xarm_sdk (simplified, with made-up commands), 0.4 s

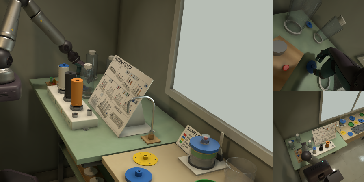R 536 98 55, -1 -15 -99, 100 -2 -1, 30, tips 15 24 125, 24 69 125, 7 69 125, -10 40 66, -21 39 59. Base. Camera -124 -1733 744, 45 82 -35, 89 -46 8
arm.set_servo_cartesian([535.7, 98.3, 55.5, -179.6, 8.4, 88.7])
arm.set_gripper_position(263)
arm.move_thumb(14.8, 24.5, 124.7)
arm.move_index(23.9, 68.9, 125.3)
arm.move_middle(6.6, 69.5, 125.2)
arm.move_ring(-10.1, 40.4, 65.8)
arm.move_little(-21.1, 39.5, 59.3)
base.move(0.0, 0.0, 0.0)

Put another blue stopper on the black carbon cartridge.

arm.set_servo_cartesian([532.9, 97.5, 51.0, -179.7, 9.0, 84.8])
arm.set_gripper_position(261)
arm.move_thumb(14.9, 24.3, 124.7)
arm.move_index(23.9, 69.4, 125.3)
arm.move_ring(-10.2, 40.4, 65.3)
arm.move_little(-21.6, 39.5, 59.1)
base.move(0.2, -0.2, 0.0)
